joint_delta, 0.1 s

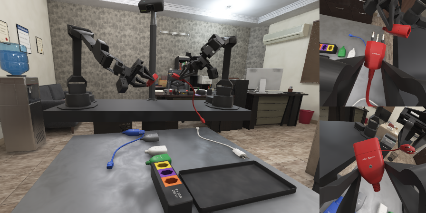R joints 39 14 107 78 60 27, 309 -50 271, -27 87 -41, 65 48 59, 42. L joints 40 6 100 44 51 108, 353 84 295, 0 -70 -71, -100 0 0, 31. Camera 994 -90 296, -97 13 -20, 12 99 3

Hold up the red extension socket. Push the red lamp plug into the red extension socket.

R481534506588571261490 L500500500500500500490
